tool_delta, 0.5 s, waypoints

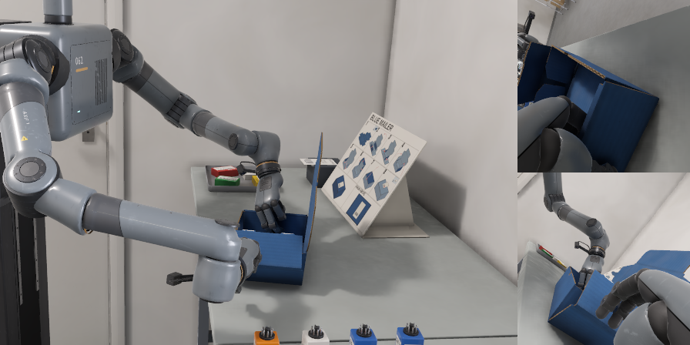R -9 537 1164, 18 77 62, 21 -64 74, 46, tips 17 16 124, 26 78 125, 6 78 125, -13 41 67. L 77 565 1505, 45 89 -1, 28 -13 95, 3, tips 17 -39 123, 25 -60 124, 6 -57 122, -14 -43 56. Base. Camera 600, 1 27 96, 100 -5 0

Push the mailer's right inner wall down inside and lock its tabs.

R500500500500500500499t500499500i500500500m500500500r500500500 L502499500502500504497t501470485i499517493m500508496r500500500
